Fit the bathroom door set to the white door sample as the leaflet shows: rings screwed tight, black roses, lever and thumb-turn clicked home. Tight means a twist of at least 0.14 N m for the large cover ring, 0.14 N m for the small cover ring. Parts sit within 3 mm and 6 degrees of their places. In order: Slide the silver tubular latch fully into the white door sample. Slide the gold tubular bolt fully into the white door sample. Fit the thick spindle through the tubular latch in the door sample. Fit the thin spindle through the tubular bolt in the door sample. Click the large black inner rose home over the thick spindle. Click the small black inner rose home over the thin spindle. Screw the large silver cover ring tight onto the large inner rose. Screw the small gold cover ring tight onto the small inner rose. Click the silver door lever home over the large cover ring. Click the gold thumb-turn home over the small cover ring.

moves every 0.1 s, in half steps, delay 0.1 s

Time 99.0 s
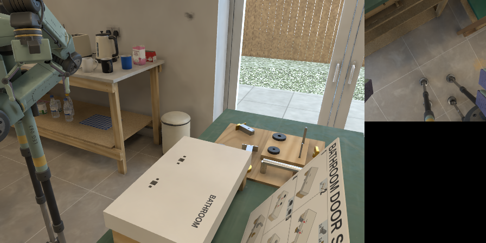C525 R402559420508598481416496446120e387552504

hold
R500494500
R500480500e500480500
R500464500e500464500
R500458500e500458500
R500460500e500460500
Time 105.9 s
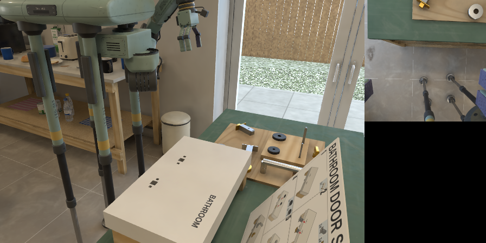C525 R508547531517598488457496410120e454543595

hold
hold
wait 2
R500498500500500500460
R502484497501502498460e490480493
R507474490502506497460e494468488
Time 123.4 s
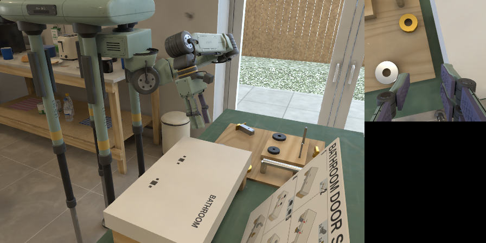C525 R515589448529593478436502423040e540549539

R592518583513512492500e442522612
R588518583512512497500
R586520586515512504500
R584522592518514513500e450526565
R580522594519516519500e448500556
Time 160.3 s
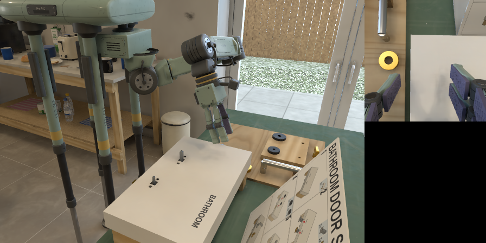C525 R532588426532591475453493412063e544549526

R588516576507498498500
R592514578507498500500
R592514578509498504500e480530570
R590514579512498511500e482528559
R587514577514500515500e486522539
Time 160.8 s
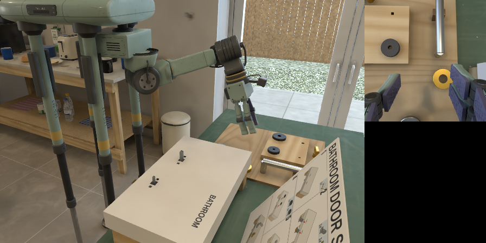C525 R557592447531593482454498411063e539557547

R589514578513500520500
R587516577514498525500
R584518578515500526500e497484500
R581522572515500526500e498474496
R563534556511500518500e504488488
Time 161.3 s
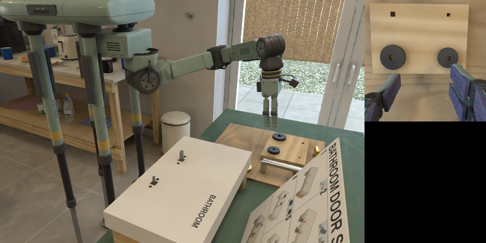C525 R581596469509599495454499411063e537557551

R544550538508500513500e507514490
R521552518505500506500
R506542505
R500524500
R500506500
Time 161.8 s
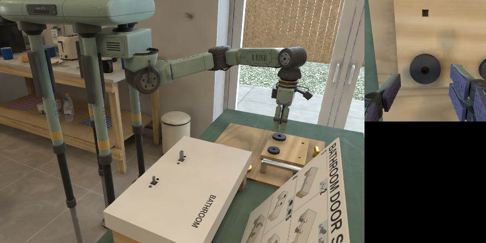C525 R589608476500600500455500411063e538561550

hold
hold
R501516498
R501534498
R500538500
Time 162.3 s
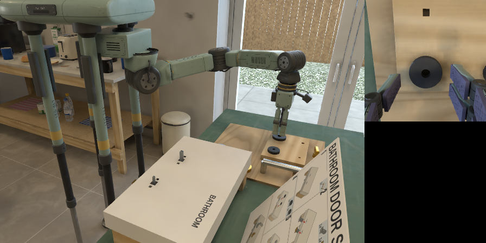C525 R589611476500600500455500411063e538561550

R500530500
R500518500
hold
hold
R500500500502500501472
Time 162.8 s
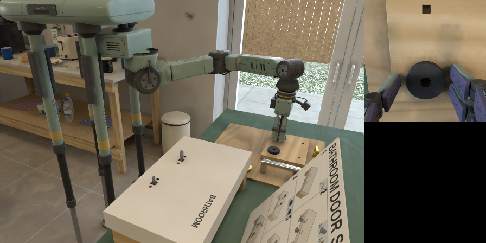C525 R589616476500600500455500411063e538565551

hold
hold
hold
hold
hold
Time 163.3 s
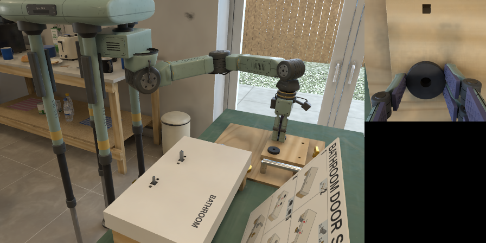C525 R589616476500600501455500411048e539565550

hold
hold
hold
hold
R500478500
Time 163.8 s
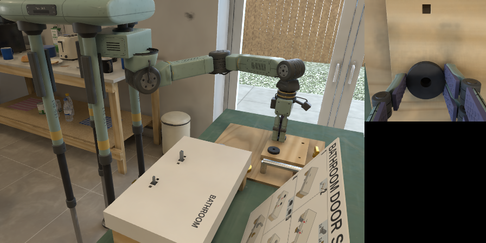C525 R589616476500600501455500411047e539565550

R498456499498500499500
R494446495
R486446489498500493500
R464458471494500485500
R442468454489500477500
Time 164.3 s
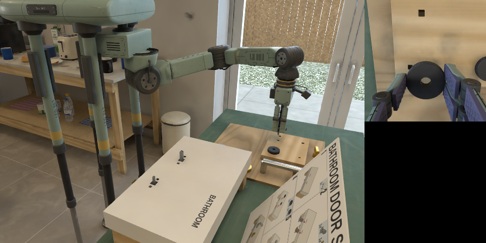C525 R587605474504600499455501411047e538559550

R424470441487500470500e486492522
R416466432484500468500
R411464429484500471500
R409464428485500476500
R408464427488502486500
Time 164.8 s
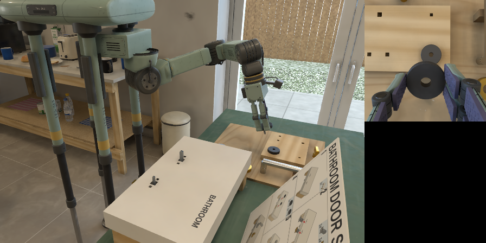C525 R564595457531594486455502411047e535555554

R408464429489502494500
R406466428493502500500
R408466429495502504500
R410466431495502506500e519470417
R405464430497502510500
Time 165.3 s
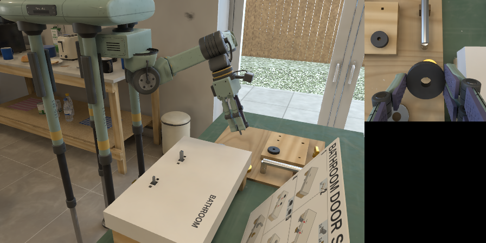C525 R539586437534591478454496411047e539545539

R407466431504500515500
R407466431509500519500
R405466430515500524500
R407468431520500527500
R415480437520500527500
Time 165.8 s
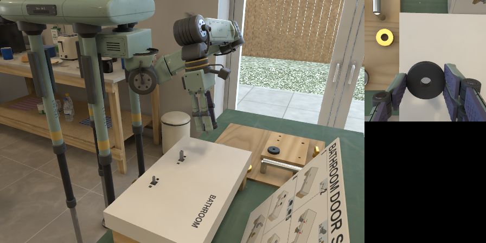C525 R513576418518597487455496411047e540533510

R423496446517500525500e485502402
R443526460513500520500
R465552474509500512500
R482556487504500508500
R492544497
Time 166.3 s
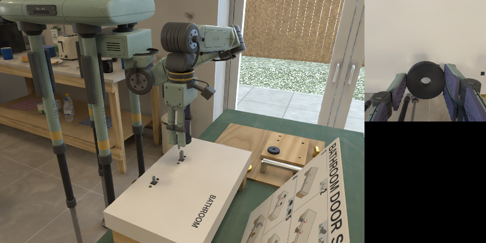C525 R497582406501600500455501411047e537534486

R500524500
R502508501
hold
hold
R501506498
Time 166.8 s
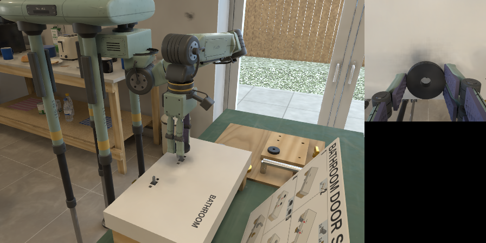C525 R496587406499600500455500411047e538537486

R503512500501502498500
R503514500
R500512500
R500510500
R500510500
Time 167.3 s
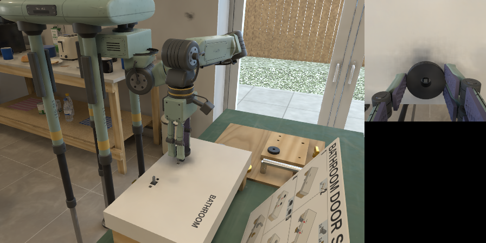C525 R496590406500600501454501411047e539538485

R501512498
R500512500
R500512500
R500512500
R500512500
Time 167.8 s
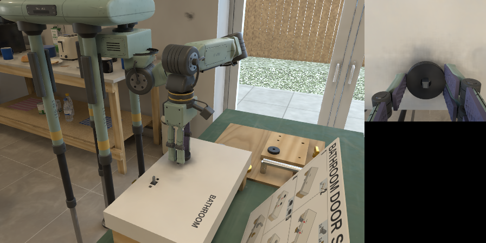C525 R497593406500600501454500411047e539539485

R500512500
R500514500
R500516500
R500520500
R500526500
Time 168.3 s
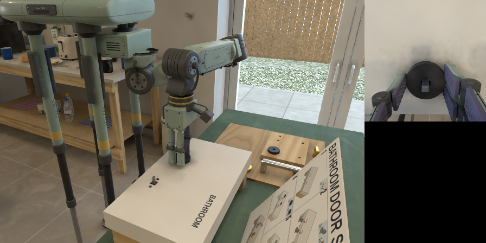C525 R497595406500600500454500411047e539540485

R500528500
hold
hold
R500518500
R500510500
R500504500
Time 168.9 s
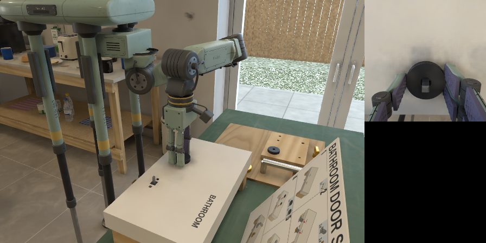C525 R496595406500600500454500411047e539540485

R500498500
hold
hold
R500498500502500501512
R500500500
hold
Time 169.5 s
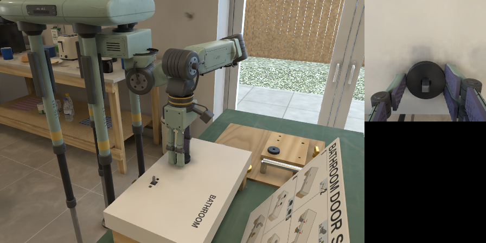C525 R497595406500600501454500411051e539540485

hold
hold
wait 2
R500478500500500500494
R504456501498500499500e494486501
R514440508496500495500e495478516
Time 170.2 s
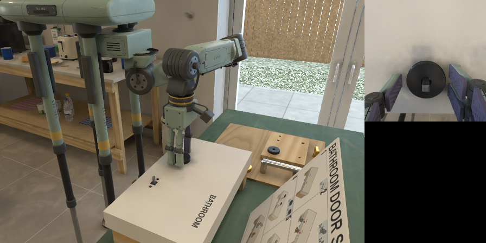C525 R497592406500600501454500411058e539539485

R526438515492500491500e496470532
R543452522485498484500e501474553
R554478528483498480500
R550496527484500481500
R542504521488502483500
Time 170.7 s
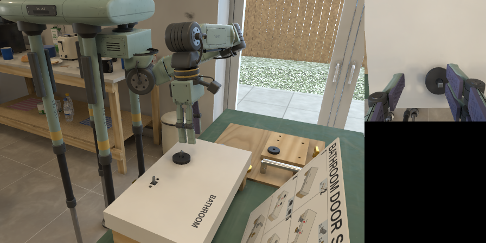C525 R507580412513599489455496411053e539533500

R547510525488500483500e518532546
R561516532488500483500e524550558
R581520542486500482500e518546580
R592522551489498482500
R600524557495498486500
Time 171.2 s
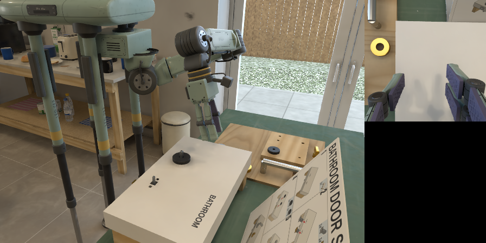C525 R521583419527594478454492412053e543541513

R602526558503498492500
R602526558507498498500e487514578
R602524558509500502500e486512566
R599524558513500512500
R594526557516498522500
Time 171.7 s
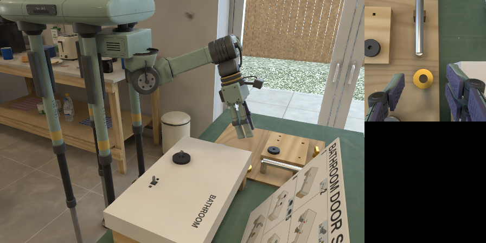C525 R549590435532592480454496411053e541548536

R593528556519498531500
R588530553523500537500
R567544540520500530500
R546558529513500520500
R524554515507500510500
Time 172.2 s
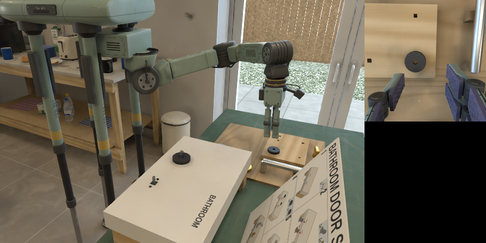C525 R573599449505600497455499411053e543554536

R509544504
R501524498
hold
hold
R500500500
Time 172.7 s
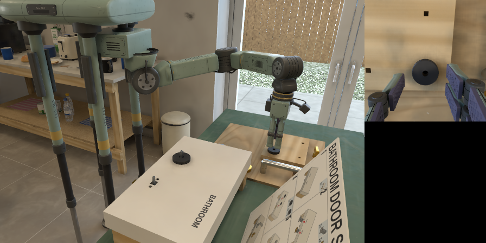C525 R576609451500600500455500411053e544559535

hold
R500508500
R499524502
R499534502500502500500
R500534500
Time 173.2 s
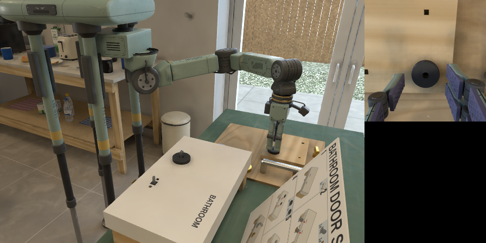C525 R576612452500600500455500411053e544560535

R500524500
hold
hold
R500500500500500500472
hold
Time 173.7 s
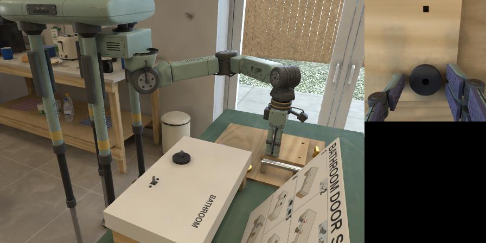C525 R576616452500600500454500411053e544562536

hold
hold
hold
hold
hold
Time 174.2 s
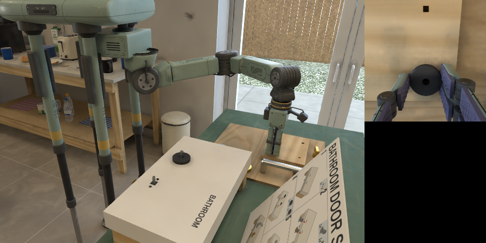C525 R576616452500600500454500411038e544562536

hold
hold
hold
R500476500
R500452500e498486499
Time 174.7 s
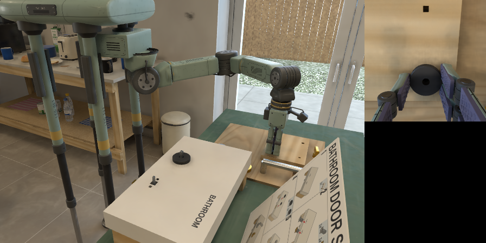C525 R576616452500600500454500411038e544562536

R498428499
R494420495500500497500
R476426482494500491500
R453444465489500484500
R432462447483500475500
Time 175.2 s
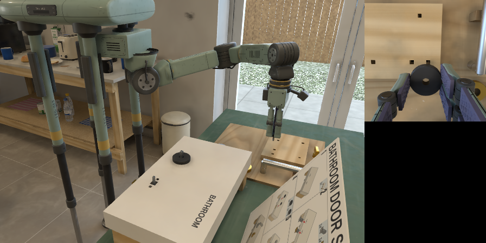C525 R573597449505600497454499411038e543554535

R416472432481500469500
R405474427480500470500
R400474423481500476500
R402476425485502484500e506474448
R402476427487502490500e507476433
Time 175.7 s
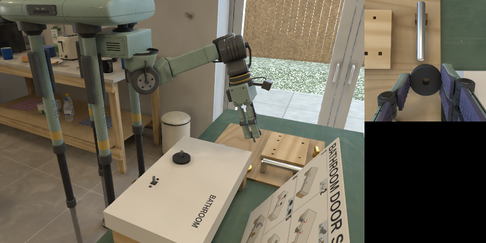C525 R548589430530593481454497411038e542546532

R399474425490502497500
R402476427493502502500
R402476427495502506500
R400476426496502509500e496494395
R399476425502500511500e493510378
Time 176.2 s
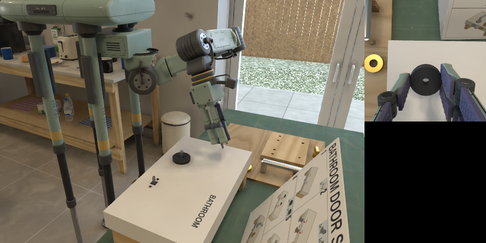C525 R521582410530591473453490412038e542538509

R402478427509500514500e478500375
R401478429517500520500
R401478432522500524500
R404486434524500525500
R412502440524500525500
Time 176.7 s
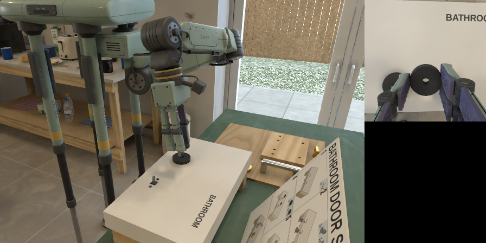C525 R493576390514598487455495411038e534536475

R435532454517502520500
R459556472510500513500e482526457
R480558487505500506500e498522483
R494548495
R498528499499500502500
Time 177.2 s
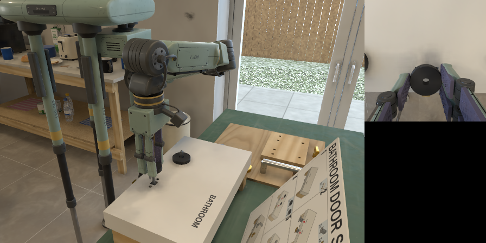C525 R480588381501600500454501411038e526542457

hold
hold
hold
R503506500
R503512500
R500514500
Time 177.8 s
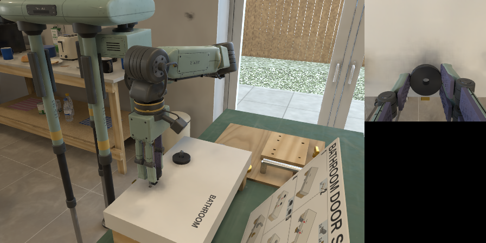C525 R480590381500600500455500411038e526543457

R500512500
R500512500
R500512500
R500512500
R500512500
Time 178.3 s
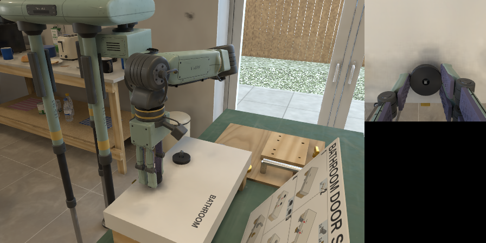C525 R480593381500600500455500411038e527544457

R500514500
R500516500
R500520500
R500526500
R502526501
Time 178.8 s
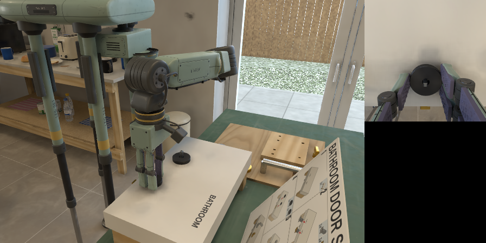C525 R480595381500600499455499411038e527545457

hold
hold
R503518500
R503510500
R500504500
R500498500
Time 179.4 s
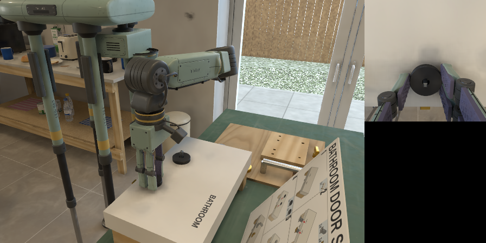C525 R480595381500600499455499411038e527545458

hold
hold
R502498501502500501512
R503500500
hold
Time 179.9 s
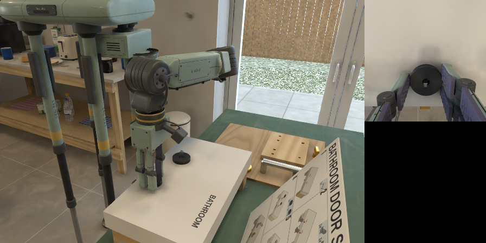C525 R480595381499600500455500411045e527545458

hold
hold
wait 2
R499478502500500500520
R499454502
R502430504497500498500
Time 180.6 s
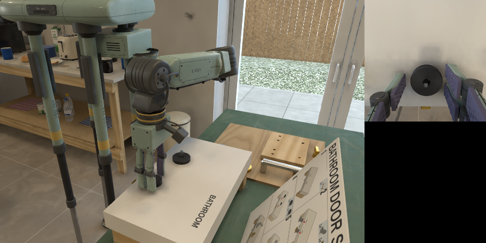C525 R480593381499600500455500411050e527544458

R509420512495498494500
R520432530488496489500
R529458544484492485500
R534482548481492486500e531482565
R529500544482494487500
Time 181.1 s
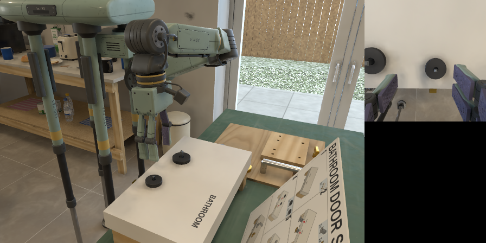C525 R484576387507599492458495410070e528533466

R527510540485494486500
R528512543487492488500e529516549
R537516557484490488500e539536561
R550524574482488487500e540530587
R556526586487486490500e534520605
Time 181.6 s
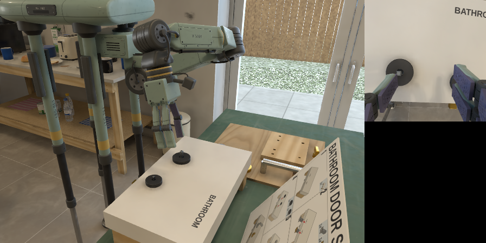C525 R493578400521595476463485408070e537536483

R559528596492484494500e529526611
R562532598498484499500e517522618
R562532598503484502500e507518622
R559530598508484506500
R559530598512484511500
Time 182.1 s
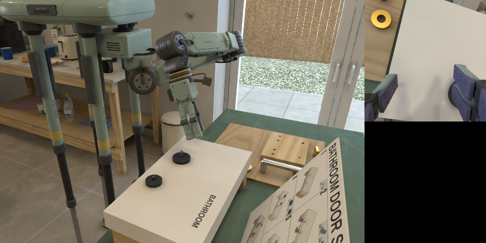C525 R509586426529592473475480405070e543542515

R561532600516484519500
R557532597520486527500
R555540593522486531500e477538585
R550554584523488529500e472514571
R535570563519490524500e475498551
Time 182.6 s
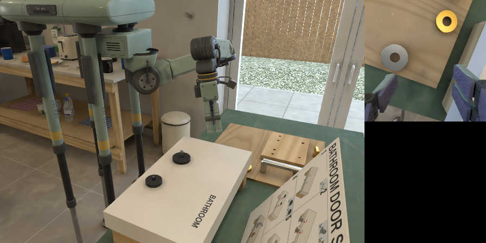C525 R526597455510599492493493400070e538555548

R520574537512494514500e488512526
R511562516506496505500
R504548505
R502524501500500500500
hold
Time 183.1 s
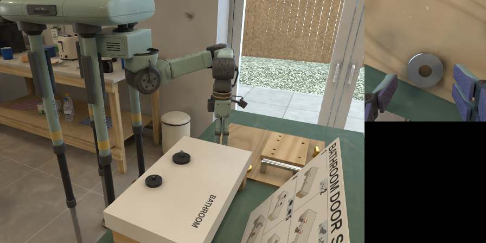C525 R530613462500600500498500400070e537559552

hold
hold
R498516499
R500530500
R500534500
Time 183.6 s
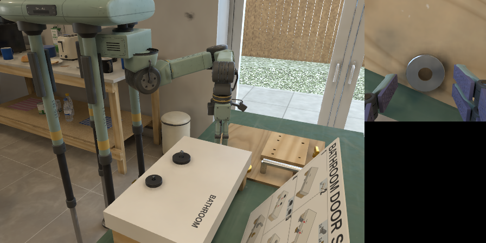C525 R530616462500600500498500400070e537559552

R500528500
R500518500
hold
hold
R500498500500500500483
hold
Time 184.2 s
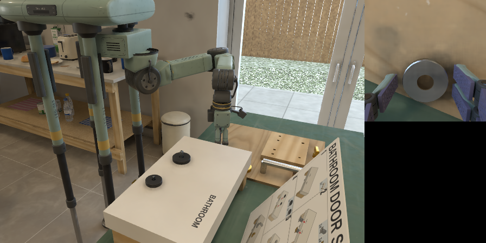C525 R530621462500600500498500400070e537562552

R500500500
hold
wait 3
R500500500500500500497
R500500500500500500497
hold
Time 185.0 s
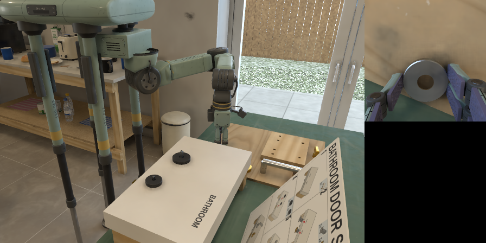C525 R530621462500600500498500400055e537562552

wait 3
R500478500
R500454500
R500428500
R498410499498500499500e495460494
R491406486496496492500e497454490
